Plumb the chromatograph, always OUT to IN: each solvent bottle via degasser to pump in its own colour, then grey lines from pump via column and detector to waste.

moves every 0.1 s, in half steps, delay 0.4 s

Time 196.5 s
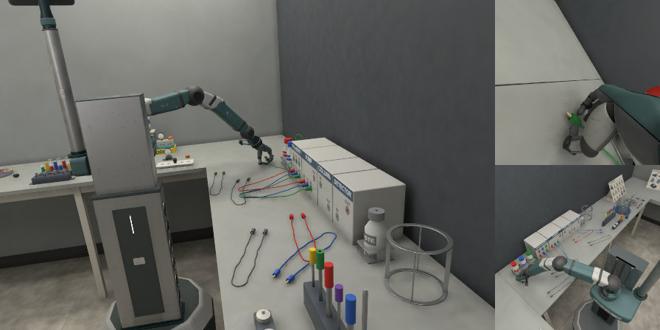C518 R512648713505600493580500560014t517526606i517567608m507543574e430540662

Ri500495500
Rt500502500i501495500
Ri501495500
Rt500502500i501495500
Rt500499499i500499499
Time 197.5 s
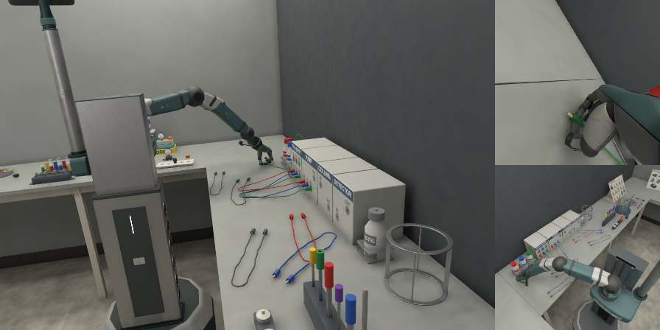C518 R512649713505600493580500560006t517530606i518559608m507543574e430540662

hold
hold
R500500500505506503500t501501500
R500500500509514506500
R500500498514524510500
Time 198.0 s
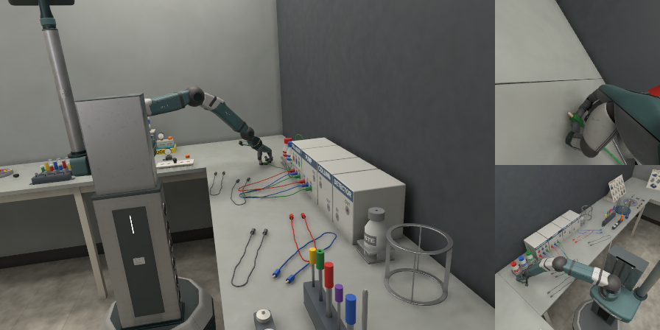C518 R512649713505600493580500560004t517532606i518559608m507544569e430540662

R500500498518528511500
R500502498520530510500
R500502498520532508500
R500502498522532508500
R498500498522530508500
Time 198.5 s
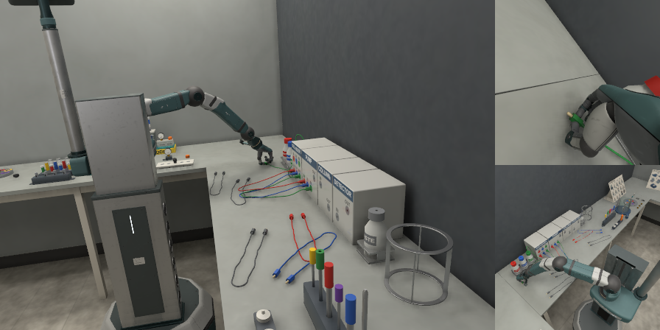C518 R512649714499600502588500548004t518532607i518559608m507543569e431539661

R498502498523530506500
R500502498525530505500
R500502498525528503500
R500502500523526502500
R500504500519520503500
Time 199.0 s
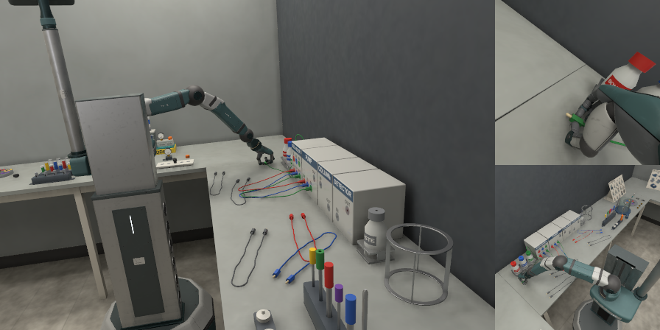C518 R512649714495597523598500522004t518532607i518559608m507543569e431538660

R500504498514514501500
R500502498508508500500
hold
R500502500
hold
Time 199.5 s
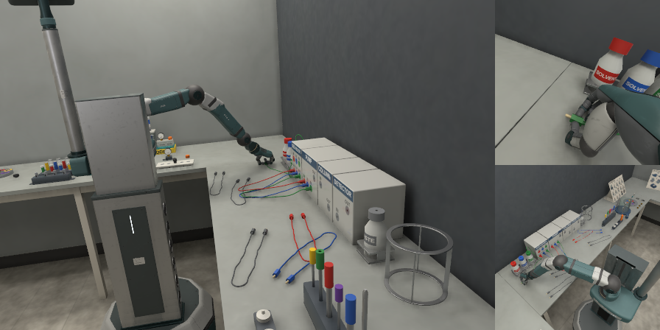C518 R512649715499591541600500501003t518533606i518558608m507543569e431538660

Rt499503498i501496498
Rt500511494i502489494
Rt501519489i504482489m500501498
Rt503522486i505479486m500500497
Rm500500497
Rt503523486i505479486m500500497
hold
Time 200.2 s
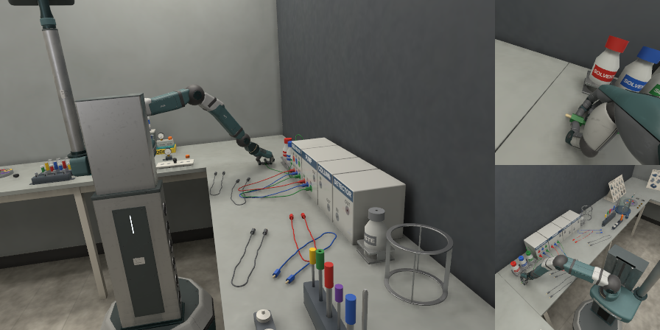C518 R512649715500591542600500500002t518534606i519557607m507543569e431538660

R500496500m500501498
R500478500
R500458498
R501448484503506504500
R505450464504514509500
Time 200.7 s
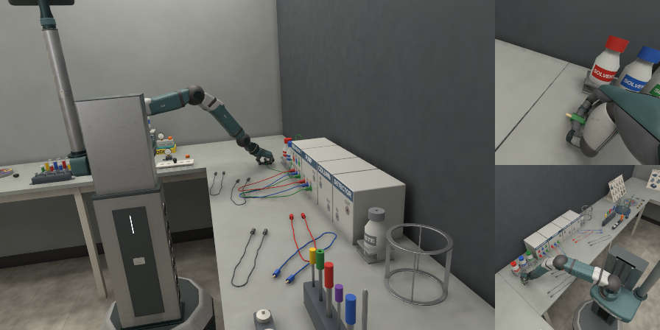C518 R512649714500591542600500500000t518535606i519557607m507544564e431538660

R507462442507522515500
R509476427507528517500
R509482417508532519500
R511484417508534521500
R511482417510534519500
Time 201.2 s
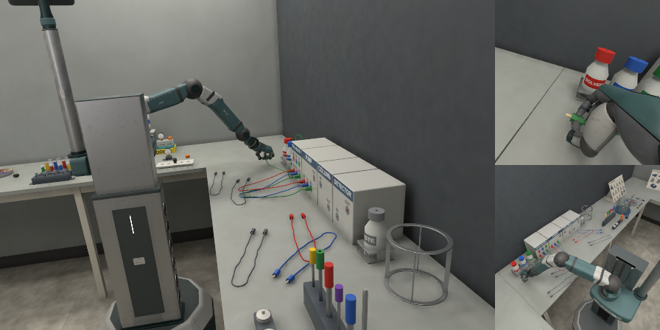C518 R512639710499590544600504493001t518535606i519557607m507545563e430527656

R511484417509534517500
R509484417507534517500
R509484417508534519500
R509486417507534517500
R511486417507534517500
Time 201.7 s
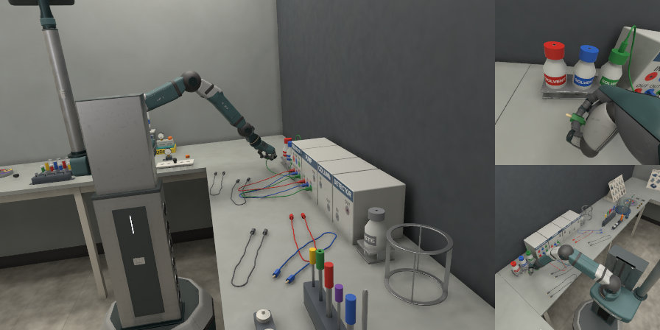C518 R515634689499585552591522466001t518535606i519557607m507545563e431519646

R509488417507534517500
R509488419507536515500
R509490419509536515500
R509490419507536515500
R507492419507536515500
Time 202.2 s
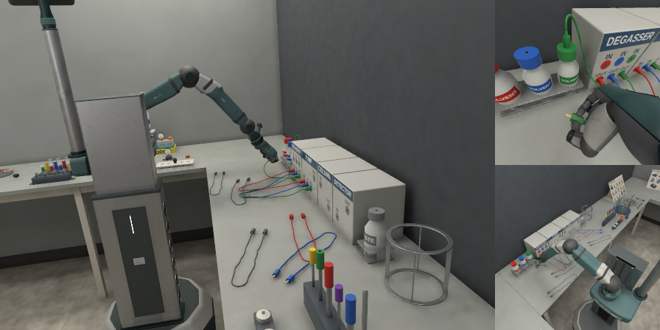C518 R517630668503581558572538442001t518535606i519557607m507545563e432515636

R507492419507536513500
R507492421507534513500
R507492421507534513500
R507492421507536513500
R510492423507536513500
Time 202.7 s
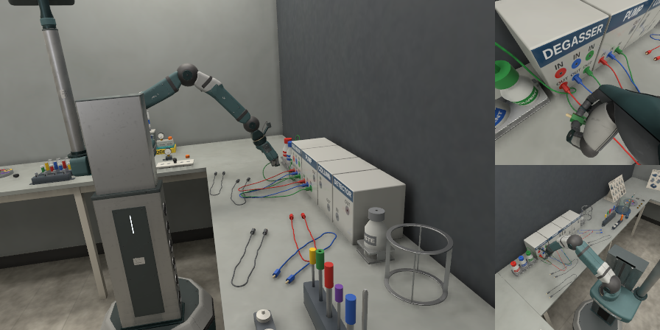C518 R519627648512578561544551426001t518535606i519557607m507545563e432513627

R520492435506530511500
R532496453504524509500
R540498476503514506500
R539500493
R526498499
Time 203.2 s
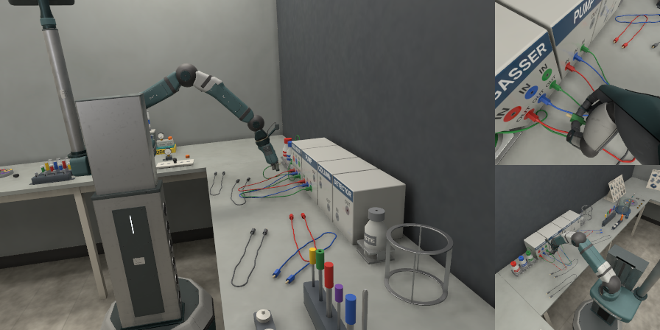C518 R522625628523576560513559420001t518535606i519557607m507545563e434515619

R510498500
hold
hold
R517500503
R533498504
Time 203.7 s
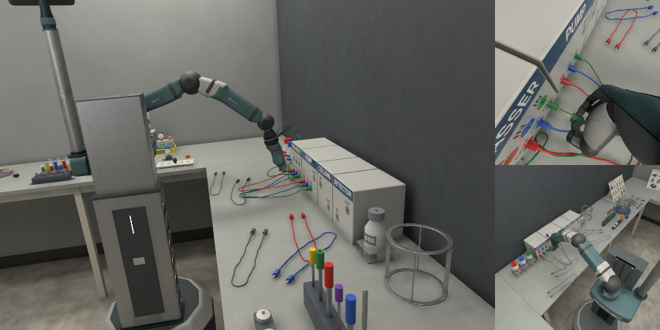C518 R530625624525576559504560420001t518535606i519557607m507545563e437522618

R542498504
R540498505
R534498506
R527498505
R521500504
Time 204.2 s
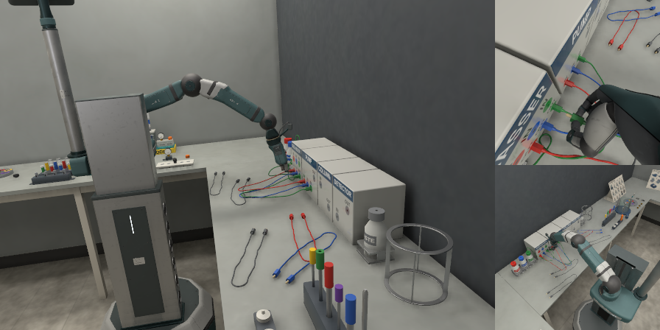C518 R535624624525576559504560420001t518535606i519557607m507545563e439527618

R515500503
hold
R506498501
hold
hold
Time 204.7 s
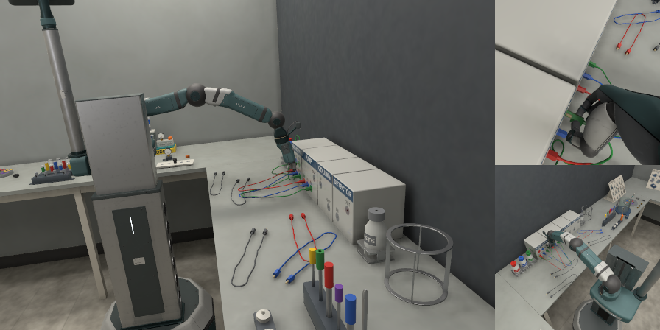C518 R542624625525576560504561421001t517535606i519557607m507545563e442536618

R496498501
R486498499
R486500499500500500500
hold
hold
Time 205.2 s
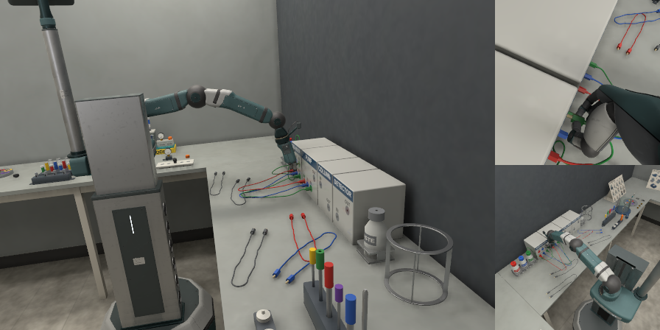C518 R542624625525576560504561421001t516535605i519557607m507545563e441535618

hold
R506500501501504504500
R511500502501506506500
R513502504
R511502504500502500500
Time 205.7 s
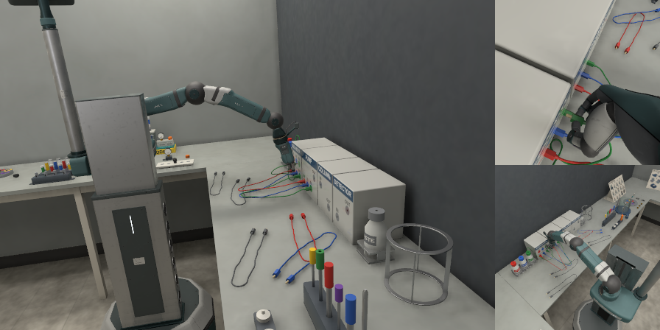C518 R541624625526576560504561421001t517535606i519557607m507545563e441533618

hold
hold
hold
R506498501
R511496502
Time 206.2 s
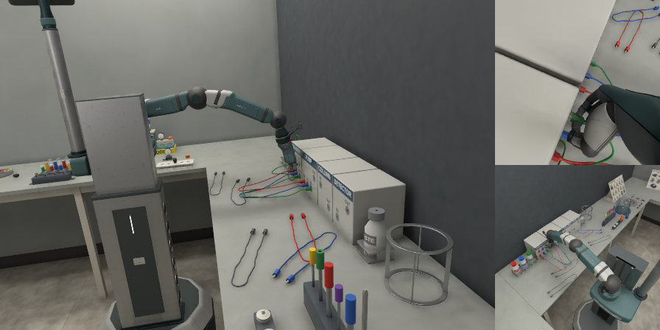C518 R543624626526576559500561421001t517535606i519557607m507545563e442538618

R513498502
R511498502
hold
hold
R504498501t504518489i504483489
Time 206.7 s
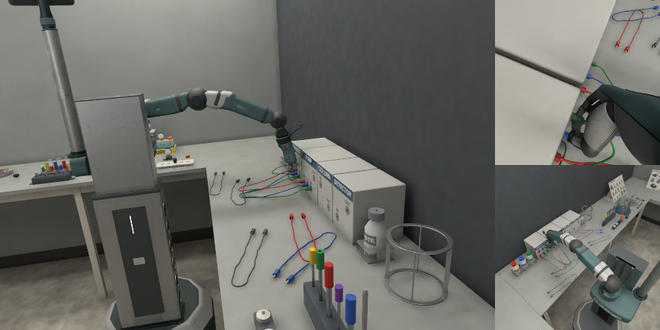C518 R544624626526576559500561421001t517535606i519557607m507545563e442540618

R502498500t501506497i501493497
Rt500499500i500501500
R500498500t500497500i500502500
R492500500500496500500t500495499i500504499
R481502497498494498500t501494500i499505499m500499505
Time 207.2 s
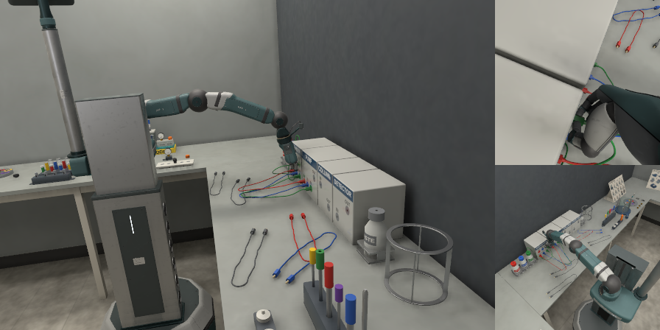C518 R544624625526576559500561421001t516535606i518557608m507545563e442540618

R477502496498488498500t501496501i499505500m500498507
R479502496495484497500t501500501i499502500m500499507
R485502495495484497500m499500506
R489502496498488498500
R493500497498494498500
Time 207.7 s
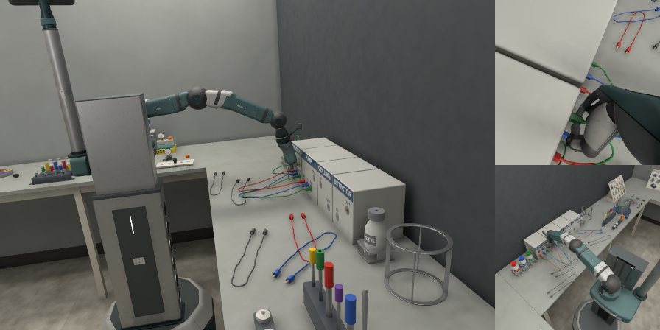C518 R542624625525576560503561421010t516529606i518563607m507544566e441535618

Rm500500501
Rm500500501
Rt501505500i501495500
hold
Ri500495500
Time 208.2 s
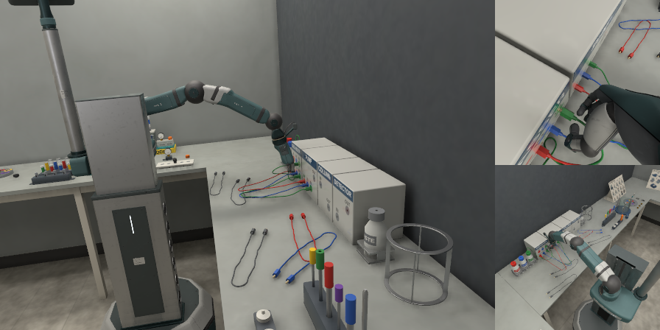C518 R538625624520577560513558420009t517530606i518564607m506543573e440531618

Rt500502500i500495500
Ri501495500
Rt500502500i501495500
Rt500503500i501495500
Ri500495500
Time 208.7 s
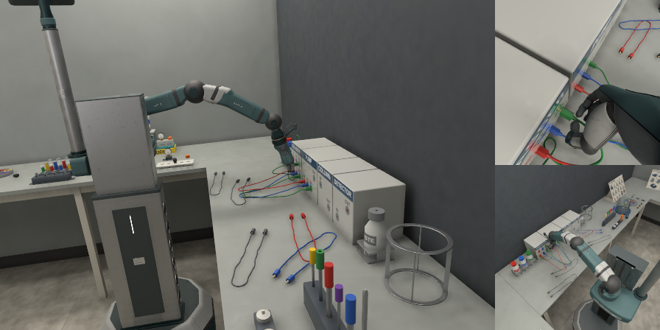C518 R538625624520578560513559420002t518534607i518560608m506543574e440531618

Rt500498500i500498500
Rt501504497i501495497m500500499
Rt501511493i502489493m500500497
Rt502516491i503486490
Rm500500497
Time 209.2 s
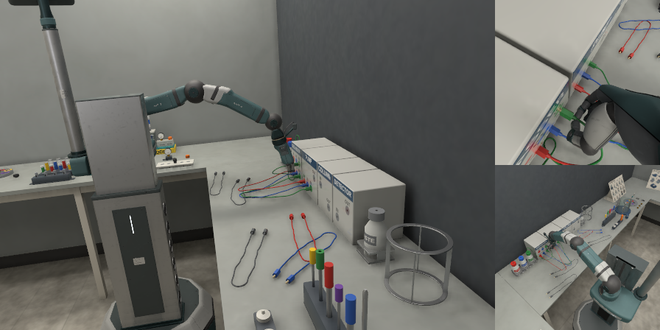C518 R538625624520578560513559420000t518536607i519553609m506543574e440531618

Rt501515492i502487491m500500497
Rt501516491i503486491m500500497
Rm500500497
Ri503485490m500500497
R502500502m500500497
